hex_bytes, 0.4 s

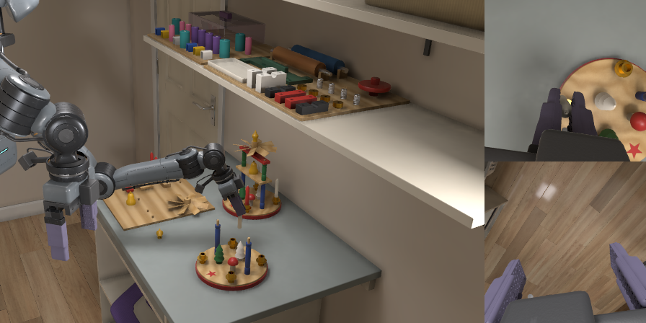R -277 540 853, 0 100 0, -23 0 -97, 94. L 28 884 1593, 43 90 2, 1 1 -100, 13. Base. Camera 1043, 2 41 91, 100 -4 0

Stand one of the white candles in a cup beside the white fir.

800800800800800800000A12BB896376A80A924E51800800800
